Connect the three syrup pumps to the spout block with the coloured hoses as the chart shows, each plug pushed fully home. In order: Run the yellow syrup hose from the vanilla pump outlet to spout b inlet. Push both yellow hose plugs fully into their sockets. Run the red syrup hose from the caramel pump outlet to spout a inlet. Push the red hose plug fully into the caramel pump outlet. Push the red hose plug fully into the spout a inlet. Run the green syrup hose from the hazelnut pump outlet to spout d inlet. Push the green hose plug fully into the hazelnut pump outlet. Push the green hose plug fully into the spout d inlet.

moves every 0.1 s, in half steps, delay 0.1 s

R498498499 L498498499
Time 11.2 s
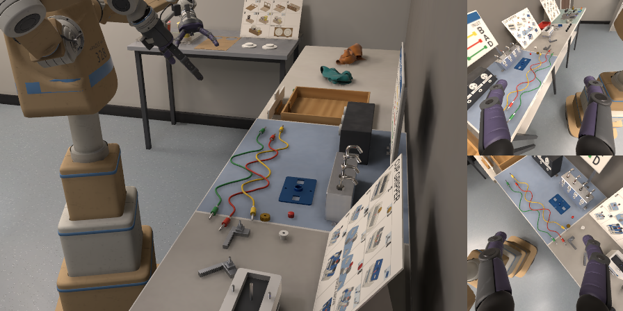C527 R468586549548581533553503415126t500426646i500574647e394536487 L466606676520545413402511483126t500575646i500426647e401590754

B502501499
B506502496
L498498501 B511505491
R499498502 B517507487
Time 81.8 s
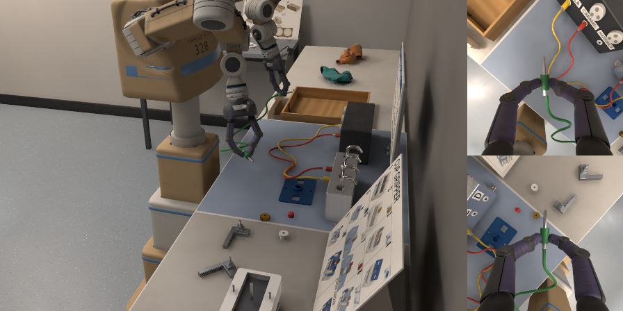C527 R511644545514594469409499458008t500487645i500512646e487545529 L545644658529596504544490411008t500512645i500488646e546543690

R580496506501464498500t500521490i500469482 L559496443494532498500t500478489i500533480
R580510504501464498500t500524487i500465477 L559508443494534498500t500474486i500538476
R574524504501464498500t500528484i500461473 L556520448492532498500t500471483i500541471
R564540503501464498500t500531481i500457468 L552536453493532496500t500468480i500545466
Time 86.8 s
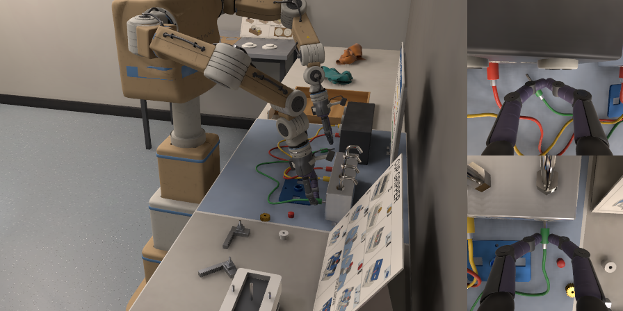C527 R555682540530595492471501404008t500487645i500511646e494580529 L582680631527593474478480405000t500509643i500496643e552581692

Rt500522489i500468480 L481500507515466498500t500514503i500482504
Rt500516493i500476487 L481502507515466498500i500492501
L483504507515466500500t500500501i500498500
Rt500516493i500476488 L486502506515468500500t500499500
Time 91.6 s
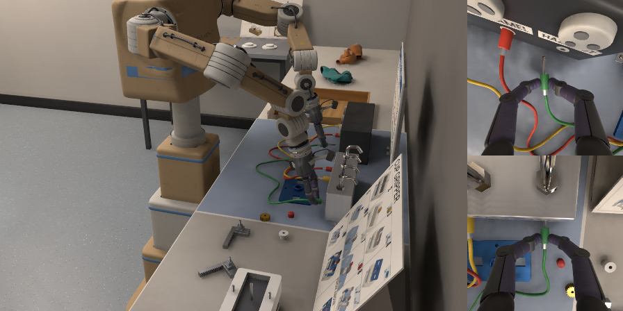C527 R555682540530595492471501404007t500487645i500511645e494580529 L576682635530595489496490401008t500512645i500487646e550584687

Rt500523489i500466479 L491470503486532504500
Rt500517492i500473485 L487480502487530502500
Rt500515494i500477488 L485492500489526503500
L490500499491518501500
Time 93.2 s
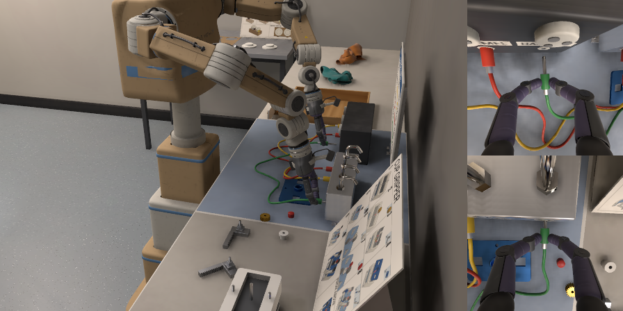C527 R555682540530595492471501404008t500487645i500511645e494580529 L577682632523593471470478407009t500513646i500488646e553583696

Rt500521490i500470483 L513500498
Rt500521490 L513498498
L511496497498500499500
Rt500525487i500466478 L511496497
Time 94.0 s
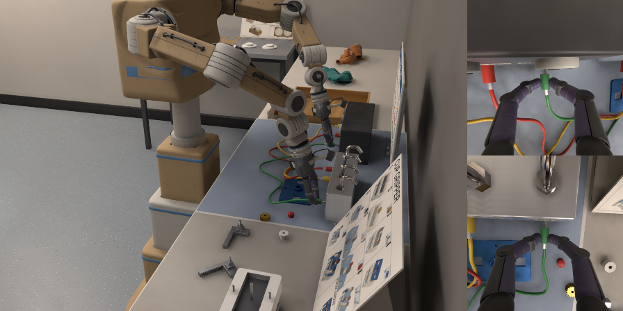C527 R555682540530595492471501404007t500487645i500511645e494580529 L583682631523593471470478407009t500513646i500488646e552584694

Rt500517492i500476487 Lt500476487i500533480
Rt500516493i500477488 Lt500473485i500537476
Rt500519491i500472485 Lt500470482i500541471
Rt500516493i500477488 Lt500468479i500545466
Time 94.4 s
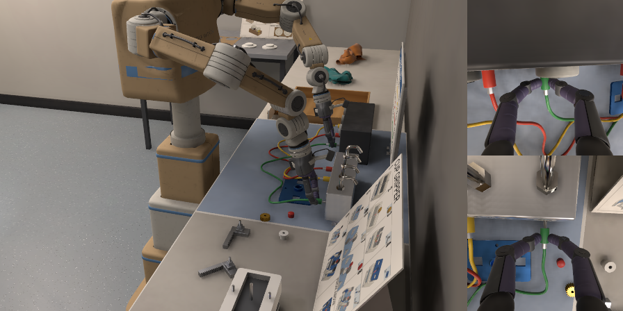C527 R555682540530595492471501404008t500486645i500511645e494580529 L584682630523593471470478407008t500512645i500488646e552584693

Rt500514494i500480490 Lt500469480i500544467
Rt500511496i500485494 L501496502t500474485i500538475
R499498502t500508497i500489495 L498496501t500483492i500527486
Rt500503499i500496499 L497496503t500494497i500510496
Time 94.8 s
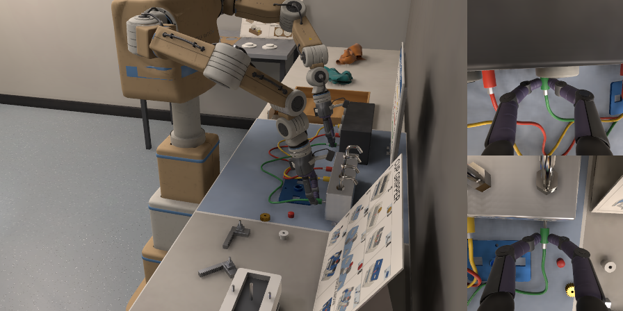C527 R555682540530595492471501404009t500486646i500511646e494580529 L584682630523593471470478407008t500512645i500488646e552584693

R498498501t500499500i500501500 Lt500501500i500499500
Rt500497500i500503500 Lt500503500i500497500
Rt500496500i500503500 Lt500503500i500497500
Li500498500
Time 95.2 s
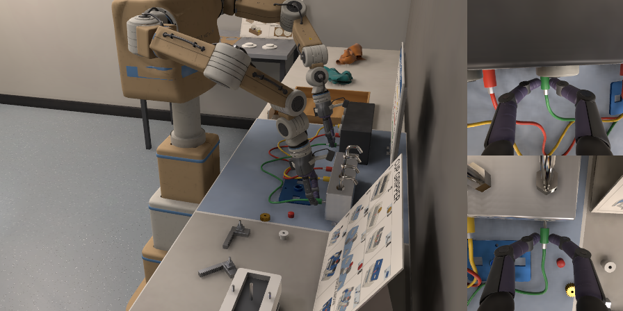C527 R555682540530595492471501404015t500483646i500514646e494580529 L584682630523593471470478407014t500516645i500485646e552584694

hold
Ri500503500 Lt500501500i500498500
R497496503i500504500 L495498503t500502500i500497500
R490496505t500499500 L488500505t500503500
R483498509498500499500i500503501 L481500507t500502501
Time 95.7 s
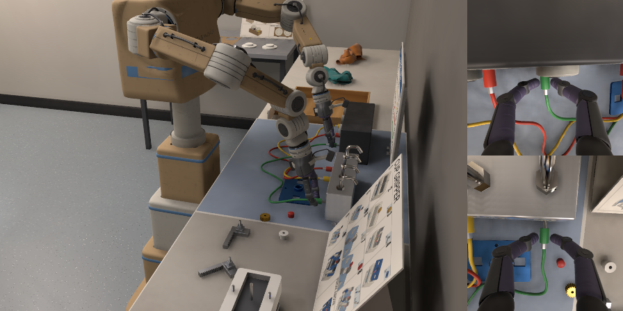C527 R555682540530595492471501404020t500481646i500517646e494580529 L584682630523593471470478407019t500518645i500482646e552584694

R480498511 L479500508
R483498509 L481502509
R489496507
L495498503t500501500
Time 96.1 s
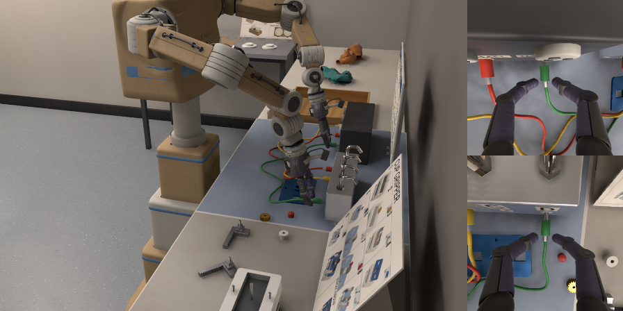C527 R551682542531595491471500404023t500480646i500520647e493580528 L580683632524593471470478407022t500520646i500481646e553584696

hold
R498498501
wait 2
Rt500503499i500495498 L498498501t500496499i500503499
Rt500511496i500483493 Lt500488495i500516494
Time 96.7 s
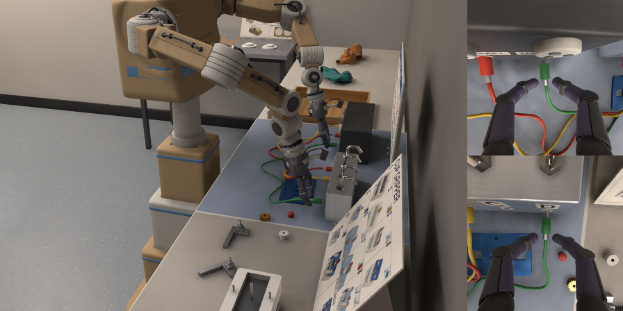C527 R551682542530595491471500404022t500480646i500519647e493580528 L580683631523593471470478407022t500520646i500481646e553584696

Rt500505500i500495500 L498498501t500495500i500504501
Lt500497501i500501502
Rt500496502i500505503 Lt500500501i500502500
Rt500513494i500481491 Lt500482491i500526486
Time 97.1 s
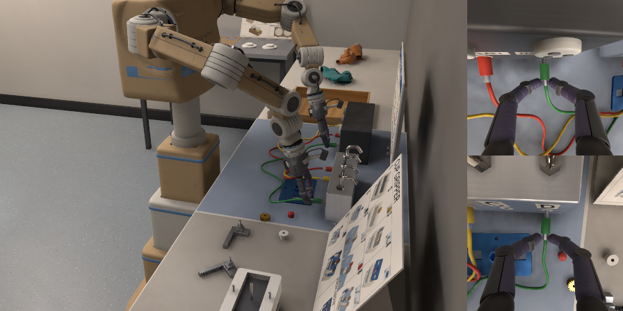C527 R551682542530595491471500404012t500485646i500514646e493580528 L580683631523593471470478407011t500514646i500487646e553584695

Rt500527485i500462476 Lt500470482i500543470
Rt500502501i500501501 Lt500497499i500504499
Rt500508497i500486494 L498496501t500485493i500522489
Rt500521489i500469481 Lt500473483i500538473
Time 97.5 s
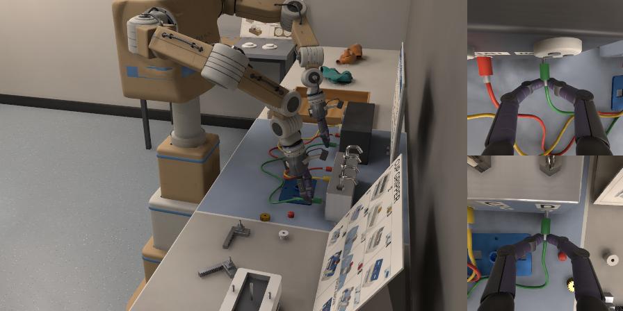C527 R551682542530595491471500404005t500489645i500510645e493580528 L580683631523593471470478407005t500511645i500490645e553584695

Rt500532478i500455464 Lt500468479i500543466
R499498502 Li500543466
R504498501 L504496501
R508498500t500529481i500458468 L509496499
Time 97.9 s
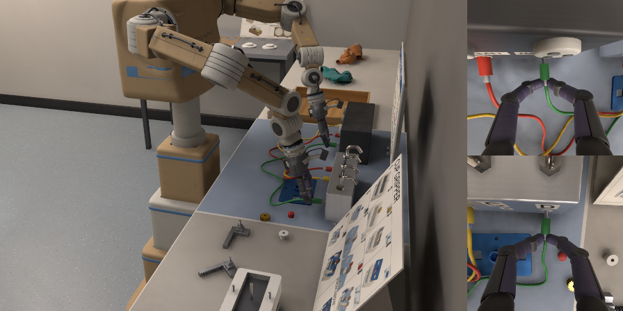C527 R552682542530595491471500404000t500492643i500507644e493580528 L580683631523593471470478407003t500510644i500491644e552584695

R515498498t500524485i500463474 L516496496
R520498496t500521488i500468479 L520496496
R527498494t500517491i500472484 L527494494
R534498492t500514493i500478488 L532494491
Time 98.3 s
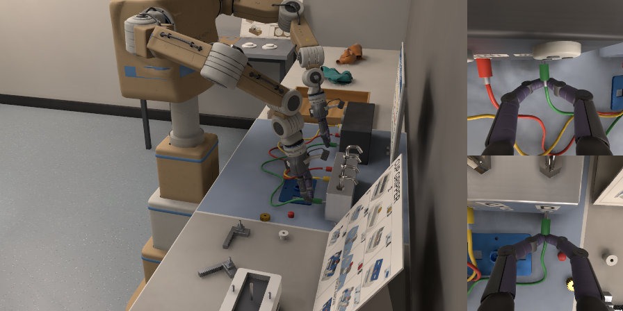C527 R552682542529595491471500404000t500491643i500507644e494581529 L580683631522593471470478407003t500510644i500491644e552585693

R538498491t500510496i500483492 L534494492
R543496490t500506498i500489496 L536494490
R543496490t500502500i500495499 L539494489
R543496490t500501500i500496500 L525498493
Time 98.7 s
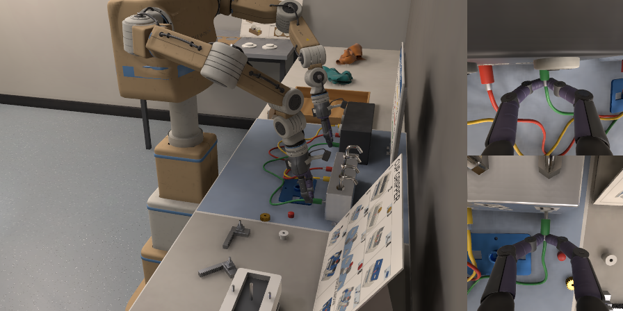C527 R552682541527596492471500404001t500490644i500508643e495581531 L583683630522593471470478407003t500510644i500491644e551586691

R536496492 L514496496
R528496496 L504496499
R521496498 L499496502
R517496499 L495496503
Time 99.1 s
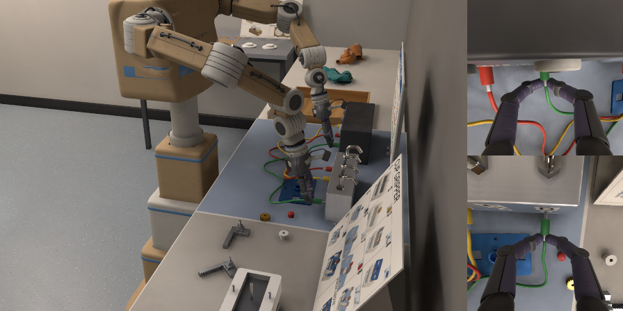C527 R552682541528596491471500404002t500489645i500508643e495581530 L583683630523593471470478407003t500510644i500491644e552585693

R517496499t500503499 L493496502
hold
hold
R510498501 L498496501
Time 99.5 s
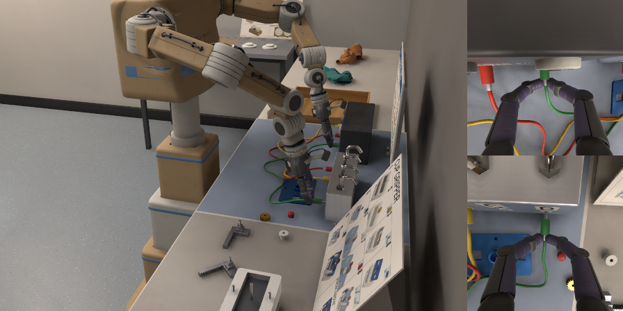C527 R552682542528596491471500404002t500489645i500508644e494580529 L583683630524593471471478407003t500510644i500491644e552585693

R503498503 Li500542467
R501498504t500501500i500499501 L498496501t500477487i500534478
R497498503t500495501i500506502 Lt500494497i500512494
Rt500491501i500511502 Lt500507502i500494502
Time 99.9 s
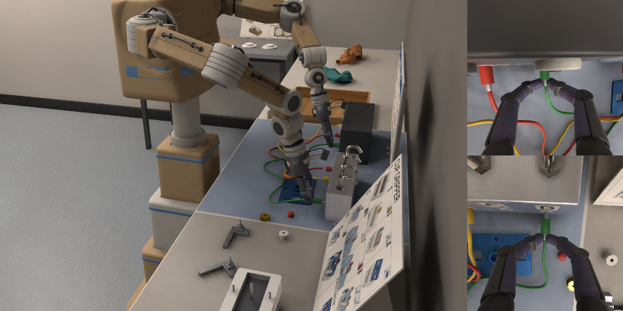C527 R552682542530595491471500404003t500489645i500508644e493580528 L583683630523593471470478407003t500510644i500491644e552585694

Rt500491501i500511502 Lt500509502i500491502
R497498503i500509501 Lt500509502i500490502
Ri500504501 Lt500505501
Ri500501500 Lt500501500i500498500
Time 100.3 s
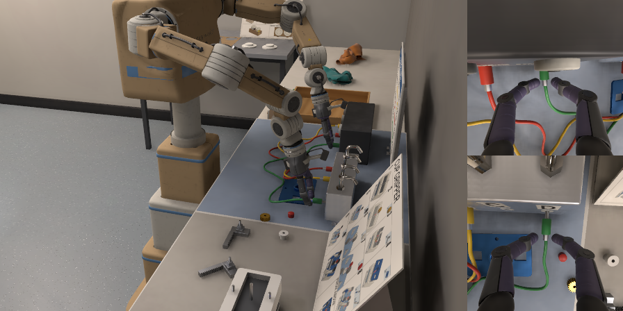C527 R552682542530595491471500404024t500480646i500520647e493580528 L582683630523593471470478407022t500520646i500482646e552584694

Lt500503500i500496500
R498498501 L488492507i500497500
L474484511
R497500503 L453470517i500499500
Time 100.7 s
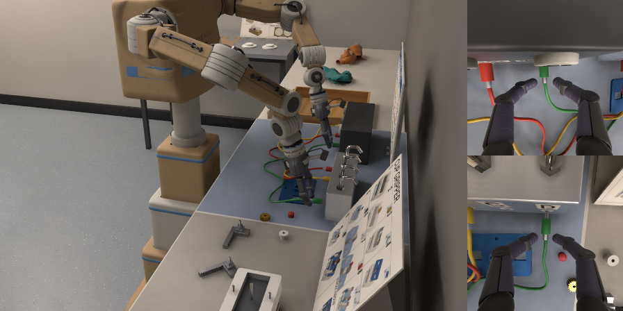C527 R551682542530595491471500404024t500480646i500520647e493580528 L581682631523593470470478407027t500522646i500479647e552584695

L437458522
L432450525
L432444523
L437440520
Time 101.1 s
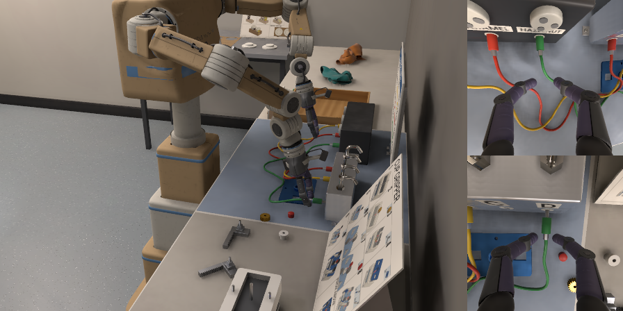C527 R551683542530595491471500404024t500480646i500520646e493580528 L566671636524592470470478407028t500522646i500478647e555576703

L444440518502500501500e501452502
L458452514e499458498
L472466510e499474498
L486482506e499492502
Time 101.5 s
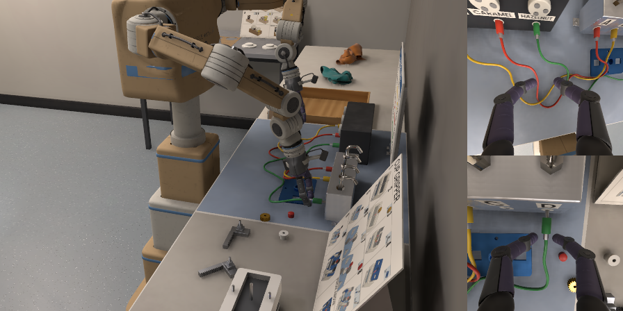C527 R551683542530595491471500404024t500480646i500520646e493581528 L557661639524592470470478407028t500522646i500478647e555567704

L495492503
L498496501
R498498501
L498498501
hold
